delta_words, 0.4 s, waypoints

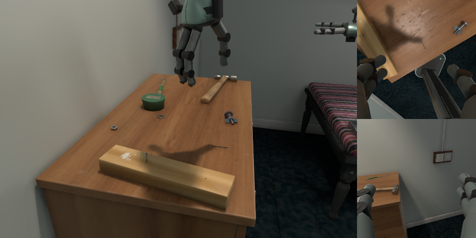R 562 139 1104, -90 7 44, 44 -1 90, 126, tips 0 -75 146, 12 74 147, -12 74 147. L 59 146 535, 12 99 10, 71 -15 68, 97, tips 0 59 146, 12 -55 147, -12 -55 147. Camera 1311, 1 44 90, 100 -1 0

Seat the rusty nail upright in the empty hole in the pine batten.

R right 0 L right 2 down 23 away 9 tipaway 6 ccw 14 tipright 8 close 25t500489499i500518490m500518490
